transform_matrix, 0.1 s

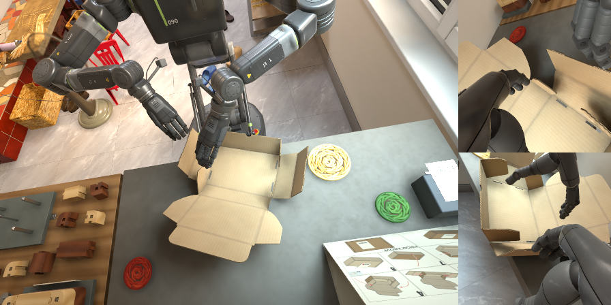R 416 -81 145, -1 6 -100, 81 58 3, 70, tips 15 4 125, 21 90 125, 4 89 126, -12 90 121, -27 90 109. L 522 44 141, -2 2 -100, -71 70 3, 96, tips 16 24 115, 21 -118 117, 4 -118 118, -13 -119 114, -28 -115 94. Base. Camera 920 167 802, -48 -11 -87, 10 98 -17
right matrix: -0.581 0.814 -0.014 0.416 0.812 0.581 0.063 -0.081 0.059 0.025 -0.998 0.145; gripper: 0.070; thumb: 0.015 0.004 0.125; index: 0.021 0.090 0.125; middle: 0.004 0.089 0.126; ring: -0.012 0.090 0.121; little: -0.027 0.090 0.109
left matrix: -0.705 -0.709 -0.017 0.522 -0.709 0.705 0.022 0.044 -0.003 0.028 -1.000 0.141; gripper: 0.096; thumb: 0.016 0.024 0.115; index: 0.021 -0.118 0.117; middle: 0.004 -0.118 0.118; ring: -0.013 -0.119 0.114; little: -0.028 -0.115 0.094
base: 0.000 0.000 0.000

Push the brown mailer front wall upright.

right matrix: -0.472 0.881 0.040 0.411 0.882 0.470 0.038 -0.073 0.015 0.053 -0.998 0.153; thumb: 0.015 0.005 0.125; ring: -0.013 0.090 0.121; little: -0.027 0.092 0.109
left matrix: -0.712 -0.702 -0.018 0.522 -0.702 0.712 0.020 0.044 -0.001 0.027 -1.000 0.141; gripper: 0.095; thumb: 0.015 0.025 0.115; index: 0.021 -0.117 0.117; middle: 0.004 -0.119 0.117; little: -0.028 -0.115 0.093
